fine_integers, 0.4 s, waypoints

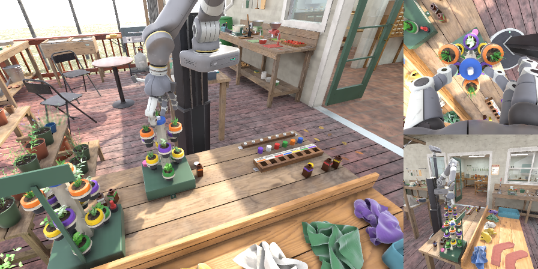R 286 -434 1128, -10 -10 -99, -60 80 -2, 62, tips 0 -44 176, 30 108 170, 0 41 178, -30 105 171. Base. Camera 965 -741 1520, -66 51 -55, 62 78 -2
28606,-43374,112807,9597,-28553,911,6159,0,-4366,17581,3034,10801,16978,0,4123,17789,-3035,10523,17069,0,0,0

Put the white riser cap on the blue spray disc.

28559,-43261,114954,9657,-28533,912,5640,0,-4062,17530,3034,12381,15759,0,3689,17787,-3034,12307,15847,-2,-2,-4
